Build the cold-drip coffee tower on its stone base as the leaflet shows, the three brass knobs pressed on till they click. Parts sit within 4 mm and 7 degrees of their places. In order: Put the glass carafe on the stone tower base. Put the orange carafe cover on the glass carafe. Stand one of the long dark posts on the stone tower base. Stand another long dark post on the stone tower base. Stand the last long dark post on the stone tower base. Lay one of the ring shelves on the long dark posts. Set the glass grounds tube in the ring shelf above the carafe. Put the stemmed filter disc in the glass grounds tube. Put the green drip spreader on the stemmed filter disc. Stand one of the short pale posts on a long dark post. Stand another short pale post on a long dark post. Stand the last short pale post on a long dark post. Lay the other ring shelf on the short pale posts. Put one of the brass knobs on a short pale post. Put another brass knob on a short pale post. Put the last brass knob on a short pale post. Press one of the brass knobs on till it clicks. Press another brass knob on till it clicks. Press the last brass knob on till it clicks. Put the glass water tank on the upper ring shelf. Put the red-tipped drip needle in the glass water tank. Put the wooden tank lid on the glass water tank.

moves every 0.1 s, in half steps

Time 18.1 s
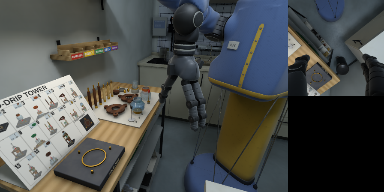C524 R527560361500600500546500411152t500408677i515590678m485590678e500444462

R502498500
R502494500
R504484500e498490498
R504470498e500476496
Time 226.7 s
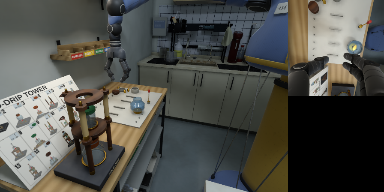C524 R461567469500600500595500469042t500467676i515532678m485532678e528435539

R500536604500498502500
R500534602
R504536602
R502536600e529544556
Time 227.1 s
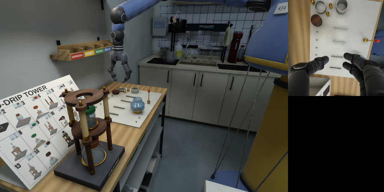C524 R461575491500600500595500470042t500467676i515532678m485532678e535441553

R500536602e533546558
R500536602
R502536602502498502500
R502534602
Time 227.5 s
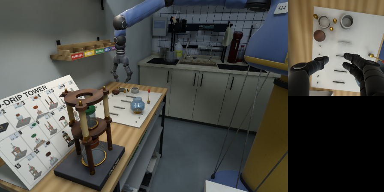C524 R461583510499600500596501471042t500467676i515532678m485532678e542448564

R502534602
R502536600e528544536
R501540592
R502550568
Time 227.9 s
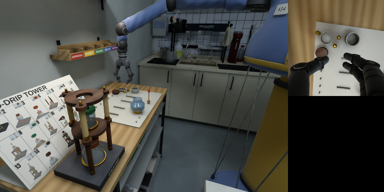C524 R461592531499600501596501471042t500467676i515532678m485532678e549455573

R500552540
R503546512
R504532500
R502514496
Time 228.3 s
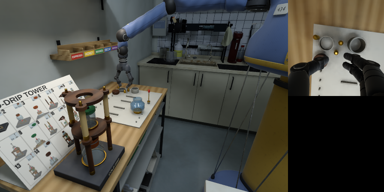C524 R461602536499600501596501471042t500467676i515532678m485532678e549460573

hold
hold
hold
R502496500500498500500
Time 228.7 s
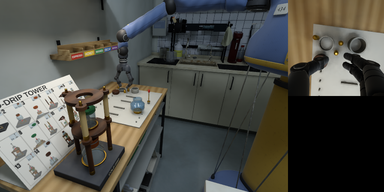C524 R461602536499600501596501471042t500467676i515532678m485532678e549461573

hold
R502496498500500500500
hold
R504498498t500503500i500496500m500496500
R504502498500502500500t500504500m500495500
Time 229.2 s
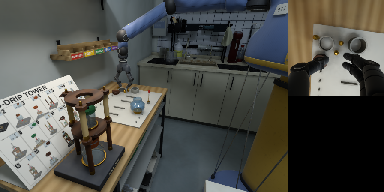C524 R461602536499600501596501472039t500468676i515530678m485530678e549461573

R502508500500504500500i500496500
R502512500500504500500t500504500i500496500m500495500
R502516498500504500500t500504500i500496500m500495500
R502524498498504500500t500504500i500496500
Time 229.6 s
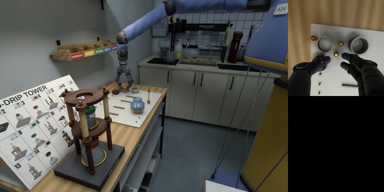C524 R461606536499600501595501469029t500473676i515526678m485524678e548462572

R502530498498504502500t500504500i500496500m500495500
R502532500t500504500i500496500m500495500e485520485
R502528498t500504500i500496500
R502516498t500504500i500496500m500495500
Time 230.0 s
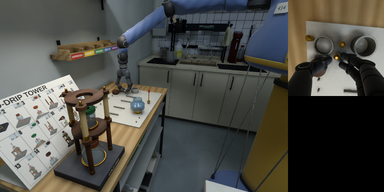C524 R461613537499600500594501467020t500478676i515521678m485519678e547465570

Rt500504500i500496500m500495500
Rt500504500i500496500m500495500
Rt500504500i500496500m500495500
Rt500504500i500496500m500495500
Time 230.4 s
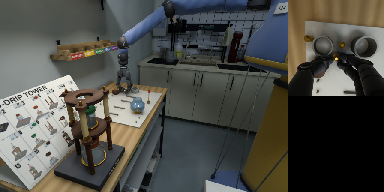C524 R461613537499600500595501467011t500482676i515518678m485513678e547466570

Rt500499500i500501500m500495500
R502496496i500501500m500495500
R502494496t500501500i500499500m500498500
Rt500504499i500496499m500499499
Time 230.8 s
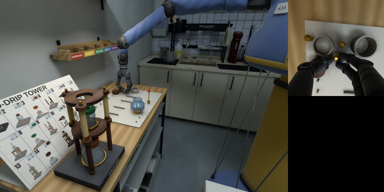C524 R461613536499600500595501467009t500482677i515518678m485509678e547466570

Rt500507498i500494498m500498498
R502496498
Ri500494498
hold
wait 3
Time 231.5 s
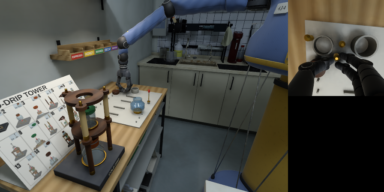C524 R461613536499600500595501467006t500484676i515518678m485507676e547466570

R502480498
R502464496
R503450484
R504446474
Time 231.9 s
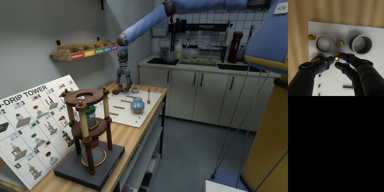C524 R461609536498600500595501467006t500484676i515518678m485507676e548463571

R500454464
R502470466502500498500
R501486476
hold
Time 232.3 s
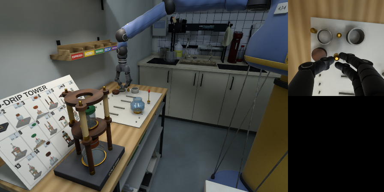C524 R460601529499600500595501467006t500484676i515518678m485507676e547461570

hold
hold
R502480466
R502466430e476488473
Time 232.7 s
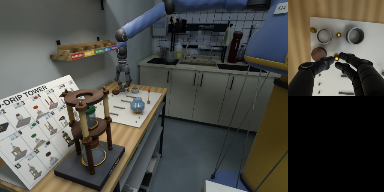C524 R460601527499600500595501467006t500484676i515518678m485507676e546460570

R500454404
R500454398500500498500
R498452394
R498452396
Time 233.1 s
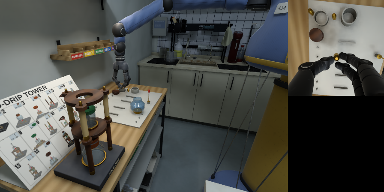C524 R460592506499600500595501468006t500484676i515518678m485507676e540457562

R500452396e461480442
R500452396
R500450394500500498500
R500452394
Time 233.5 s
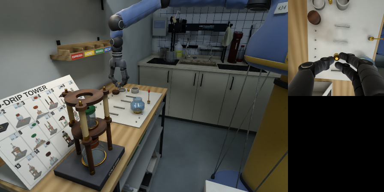C524 R459582485500600500595500467006t500484676i515518678m485507676e533452551

R500452394
R500452396e464482428
R498452396
R498452394500500498500
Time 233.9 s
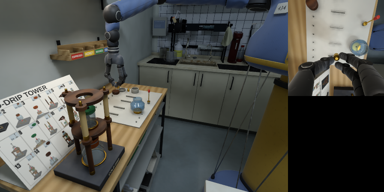C524 R458573463500600501595500467006t500484676i515518678m485507676e526448537

R500452394
R500452396e471468414
R500452396e473454406
R500450396e477460409
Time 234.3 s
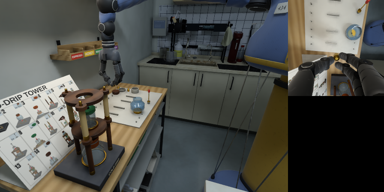C524 R457565444501600501595499467006t500484676i515518678m485507676e520441520

R500452394
R500452396500500500500
R500452394e486470401
R500452396e490456391
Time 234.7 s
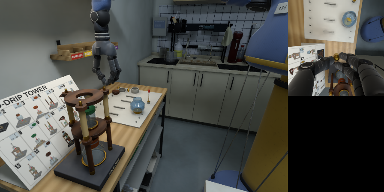C524 R456554419502600501595498467006t500484676i515518678m485507676e516434502

R500450396500500500500e494464395
R500450396
R500454396500500500500
R500454396e505472384
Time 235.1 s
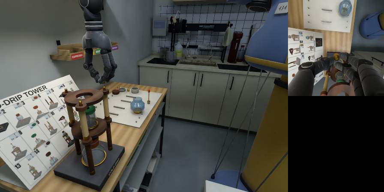C524 R456544397502600501595498467006t500484676i515518678m485507676e515428481

R500452396e511464376
R500448394500500500500e515476385
R500452394
R500454394
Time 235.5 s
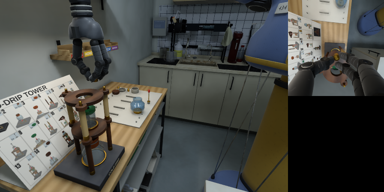C524 R455536378503600501594497467006t500484676i515518678m485507676e518421458

R500454396e530488370
R500454396e538486362
R500458394e542502358
R502474400500500500500
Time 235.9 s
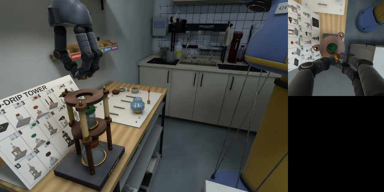C524 R454527356504600501594497467006t500484676i515518678m485507676e526419432

R502510426
R502544458
R501552486
R502536500
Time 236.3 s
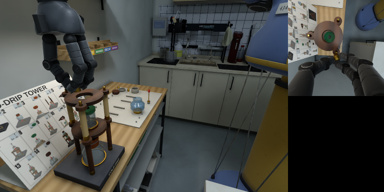C524 R453532342504600502594496467006t500484676i515518678m485507676e529427419

R504516502
R506504502
Ri500493497
hold
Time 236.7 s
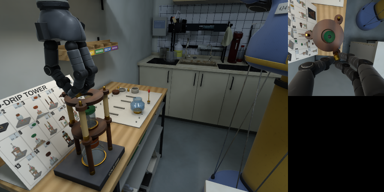C524 R454534342504600501595497467006t500484676i515518678m485507676e528428420

hold
hold
hold
hold
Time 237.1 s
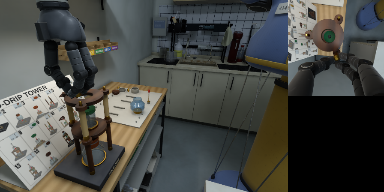C524 R453535342504600501594497467006t500484676i515517678m485507676e528428420

R506498502
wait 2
R504498500
hold
R504500500
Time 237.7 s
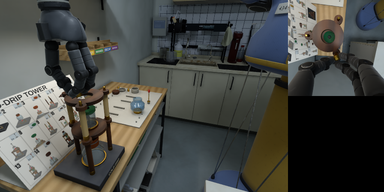C524 R454535343504600501594497467006t500484676i515517678m485507676e528428420

R506504500
R506510500502502500500
R506514500
R506518498
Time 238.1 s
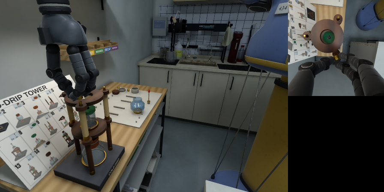C524 R454537343504600502594497467006t500484676i515517678m485507676e528429420

R504520500
R504522500
R504514500
hold
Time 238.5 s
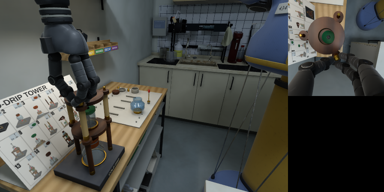C524 R454541343504600502594497467006t500484676i515517678m485507676e527432420

hold
hold
Rt500503499i500495498
Rt500501500i500498500
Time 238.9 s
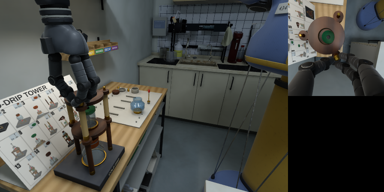C524 R454541343504600502594497467006t500484676i515518678m485507676e527432420

Rt500499500i500501500m500501500
Rt500498500i500502500m500502500
Rt500497500i500503500m500504500
Rt500496500i500504500m500505500
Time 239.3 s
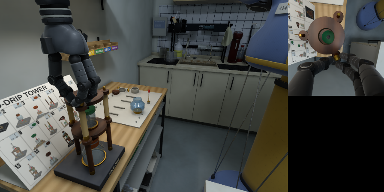C524 R454541343504600502594497467010t500482676i515520678m485509676e527432420

Rt500489500i500511500m500517501
Rt500489500i500509499m500517501
Ri500506499m500515501
Ri500502500m500508501
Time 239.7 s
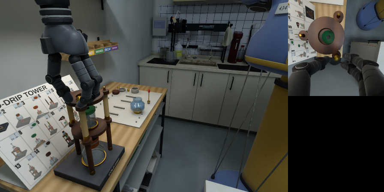C524 R454541343504600502594497467035t500471676i515529678m485527677e527432420

R504496500
R504490500
R504480500
R504452506500498502500
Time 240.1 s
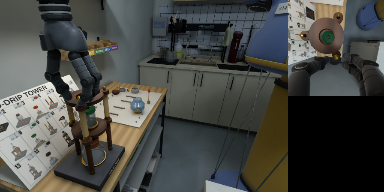C524 R454539343504600502594497467037t500470676i515530678m485529678e527430420

R505428518500496502500
R507428550500490500500
R511454581500482498500
R508490603500478500500
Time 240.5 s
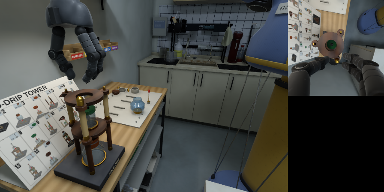C524 R455527355502600502597498476037t500470676i515530678m485529678e526419433

R508518609500478500500e474480601
R508532607500478498500e478490597
R510534603500476498500
R510534603500476500500
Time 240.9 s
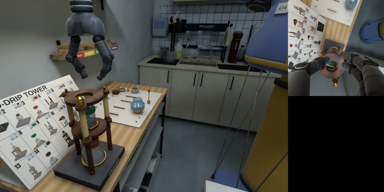C524 R456534377502600502600498493037t500470676i515530678m485529678e521414456

R510532603500478500500
R510532605500478500500
R510534603500478500500
R510534603500478500500e491526594
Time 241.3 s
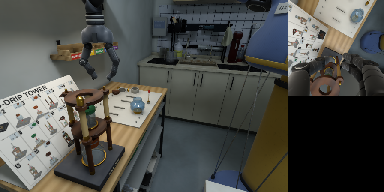C524 R458542400501600502600499509037t500470676i515530678m485529678e519414477

R510534603500476498500e493530592
R510534605500476498500e495536592
R508532603500478500500e499540594
R508534603500478500500
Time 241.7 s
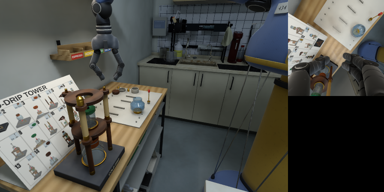C524 R459548419501600502597498524037t500470676i515530678m485529678e519420498

R510534603500478500500
R510532603500478500500e509538587
R510532603500478500500e513544593
R508534605500478500500e515538583
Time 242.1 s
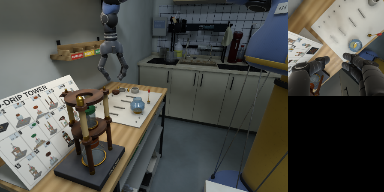C524 R461557444501600502591499541037t500470676i515530678m485529678e522426518

R508534603500478500500e519544585
R510534603500478500500e521546583
R510534605500476500500
R508532603500476502500
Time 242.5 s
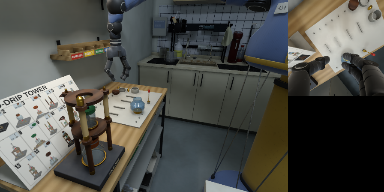C524 R462565466500600501583499556037t500470676i515530678m485529678e528432536

R508532601500478502500e532542578
R510532603500478500500e532546574
R510534605500478500500
R508532603500478500500e536534566
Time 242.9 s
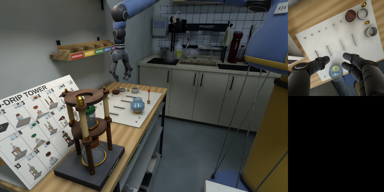C524 R464573488500600501572500569037t500470676i515530678m485529678e535439552

R508532603502478500500e536546564
R508534603502478500500e538540562
R508534603500478500500
R510534603500478500500e541540556
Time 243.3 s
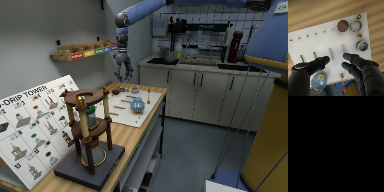C524 R465580510500600501560499580037t500470676i515530678m485529678e544446565

R510532603500476502500
R510532605500476502500
R508532603500478500500
R506534601500478500500e530528534
